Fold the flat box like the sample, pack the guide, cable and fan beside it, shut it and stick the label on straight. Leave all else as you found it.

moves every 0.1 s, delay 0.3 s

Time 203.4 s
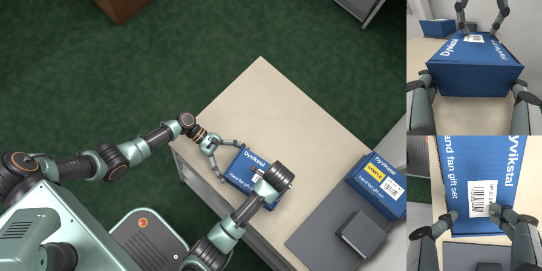C574 R555830300502600503555496584057t500461646i512536646m488536646e501788241 L528844323577531444441501419126t500573646i512429646m488431647e428788312

R503491502511479508500t500504500i500496499m500496499
R506494505515472511500i500497499m500497499
R509495508516470512500
R507496507512478509500
R502498503
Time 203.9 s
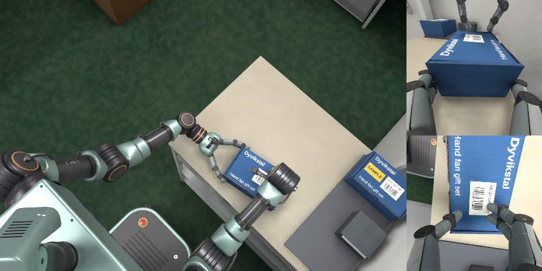C574 R556827301496599510542493590043t500470645i512530647m488530647e505788239 L528844324577531444441501419126t500573646i512429646m488431647e428789312

hold
hold
hold
hold
R501502500t500507500i500494500m500493500
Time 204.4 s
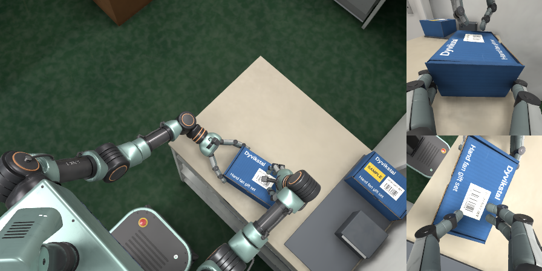C574 R558826304478595522515481597041t500471645i512529646m488529647e514784237 L529844324577531445442501419126t500573646i512429646m488431647e427789312

R501504501t500512500i500488500m500488500
R502504501t500512500i500488500m500488500
R501505501t500512500i500488500m500488500
R501505500t500503499i500498499m500498499
R499505500t500509497i500493498m500493498
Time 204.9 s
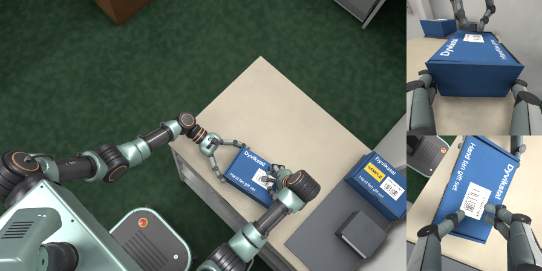C574 R559826304479595522515481597030t500477646i512524647m488523647e514784237 L528844324577531445442501419126t500573646i512429646m488431647e427789311

R499505500t500501500i500498500m500498500
R498505500t500508497i500494498m500493498
R494503502t500513494i500490496m500489496
R490503506t500516492i500487494m500487494
R487502507i500490496m500490496
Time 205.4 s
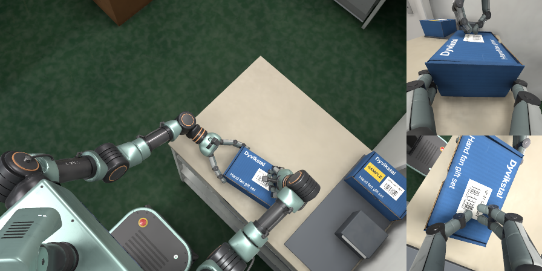C574 R559830305479595522515481597006t500489644i512513646m488512646e514784237 L528844324577531445442501419126t500573646i512429646m488431647e427789312

R486501507t500507497i500494498m500494498
R486500507t500505498i500495499m500496499
R486500507t500504499i500496499m500497500
R486501507t500503499i500497499
R486501507t500502500i500498500m500498501
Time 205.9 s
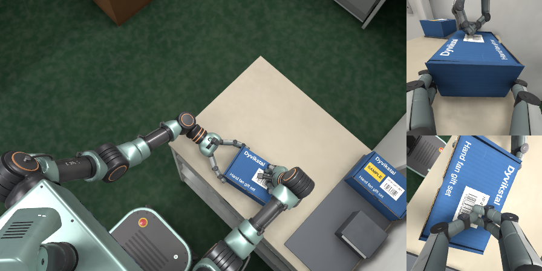C574 R556830307479595522515481597000t500498640i512505643m488504642e511785239 L528844324577531445442501419126t500573646i512429646m488431647e427789312

R486501507t500491504i500505503m500507504
R486501506m500509505
R489501501m500510505
R491502496m500510505
R493503492t500496502
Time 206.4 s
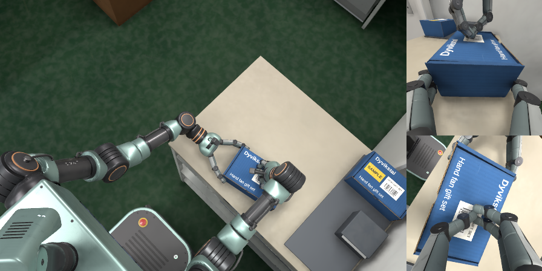C574 R550830311479595522515481597000t500497642i512505644m488504643e507785241 L528844324577531445442501419126t500573646i512429646m488431647e427789312

R494503491m500506503
R500504491t500497502
R506504490m500501501
R510504489m500499500
R512504489m500497499
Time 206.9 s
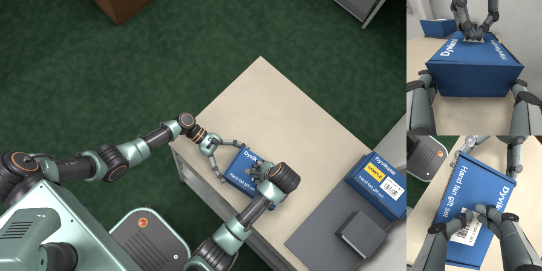C574 R546829310480595523515480597005t500489645i512510646m488514648e504787240 L528844324577531445442501419126t500573646i512429646m488431647e427789312

R512504489t500497501m500495499
R512504489499500500500m500494498
R512504489m500494498
R512504489t500496501m500494498
R512504489t500495502
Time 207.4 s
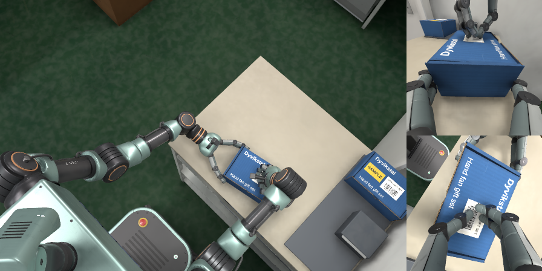C574 R551829307479595523515480597005t500490645i512510646m488515648e508787237 L528844323577531445442500419126t500573646i512429646m488431647e428789312

R512504489m500496499
R508503492
R503503495t500494503
Rt500493503
hold
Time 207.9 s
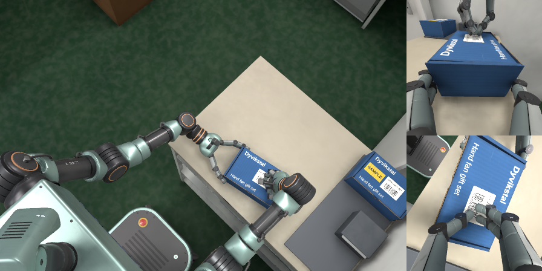C574 R557829303479595523515480597002t500491645i512510646m488509646e512786235 L528844323577531445442500419126t500573646i512429646m488431647e428788312

Rm500501500
Rt500492503
Rm500502500
Rt500486503i500506501m500507501 Lt500489503i500504501m500512503
Rt500475502i500514501m500515501 Lt500497501i500501500m500503501
Rt500464500i500520500m500520500 Lt500501500i500499500m500499500
Rt500456498i500521500m500525500 Lt500502499i500497500m500498500
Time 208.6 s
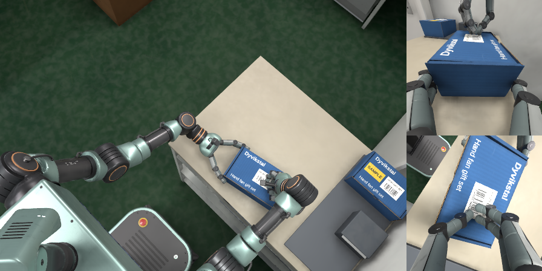C574 R558829302479595522515480597002t500490645i512510646m488509646e513786234 L528844323577531445442500419126t500573646i512429646m488431647e428789312

R498504497t500455496i500522500m500522500 Lt500503499i500496500m500497499
Rt500464496 Lt500504498i500494498m500494498
Rt500474497 Lt500510494i500492495m500490495
R499506496t500484498i500504499 Lt500507496i500493496m500491495
Rt500492500
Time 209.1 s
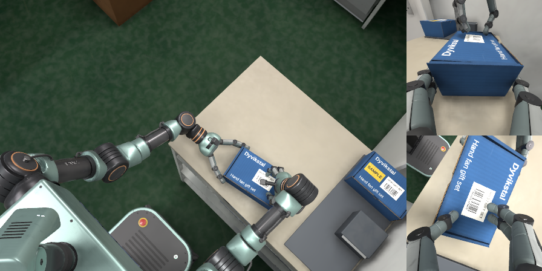C574 R558829302479595522515481597060t500457643i512534647m488536647e513785235 L528843324577531445442501419126t500576645i512425646m488428647e427789312

Rt500497502 Li500498499m500497498
Rt500500503
Rt500503503 Lt500499500
Rt500504503
Rt500506502
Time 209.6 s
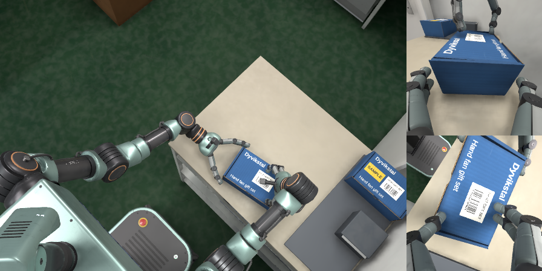C574 R558829302479596521515482597085t500441642i512543647m488543647e513785235 L528843324577531445442501419126t500585640i512417642m488418642e428789312

Rt500507502
Rt500509501
Rt500510501
Rt500511501
Rt500512501
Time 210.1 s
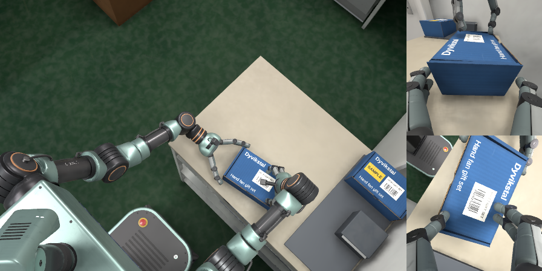C574 R558828301479596520515483597080t500446645i512543646m488543647e513785235 L528843323577531445442501419126t500584640i512417642m488418641e428789312

Rt500514501
Rt500515501
Rt500516501
hold
R498505501t500508500
R498503501t500507500
R498501502
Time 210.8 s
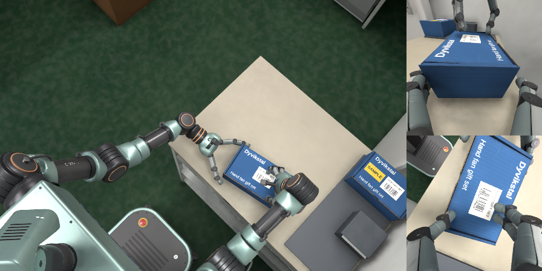C574 R558829301479596520515483597069t500457646i512543646m488543647e514785235 L528843323577531445442501419126t500584640i512417641m488418641e428788312

R498498502t500504500 L498499501
R498492501 L491499505500499500500
R499485498503500499500t500498500 L484499509
R499479494506500496500t500494500 L479499510500498499500
R499477489509500494500t500494500 L477497511500498500500
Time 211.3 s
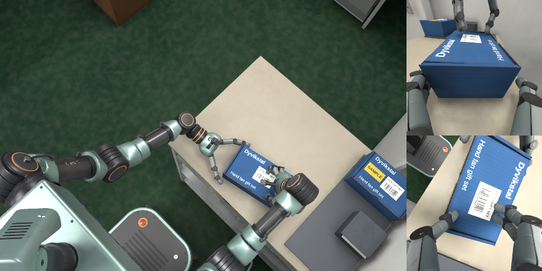C574 R558828301479596521515482597064t500462646i512543646m488543647e513785235 L528844324577531445442500419126t500584640i512417641m488418641e427789312

R499475481511500493500 L476493509501496501500
R501472473512500492500t500497499 L473487509501494502500
R502470463513500491500 L469479507501493502500
R501472463512500493500t500499500 L466470506502494502500
R499483477507500496500 L462464505502494503500
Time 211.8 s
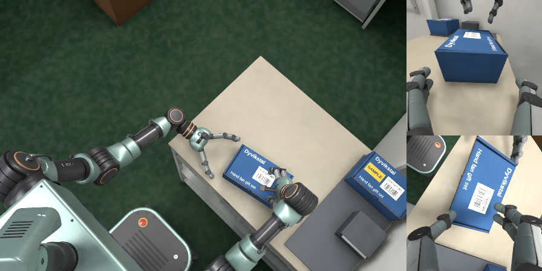C574 R558818298486594532513470594068t500457646i512543646m488543647e512789226 L518843330579532448445501416126t500584640i512417641m488418641e418794309

R499494493 L465465504501495502500
L479478503500497501500
hold
hold
L500499499500500499500
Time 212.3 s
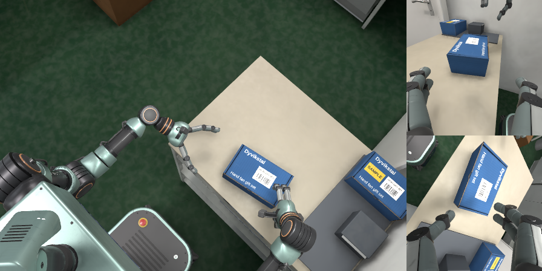C574 R559808285496588546509454588070t500456646i512543646m488543647e515791203 L502830332582538458454501411126t500584640i512417641m488418641e397801300

hold
hold
L499499500
hold
L500500501
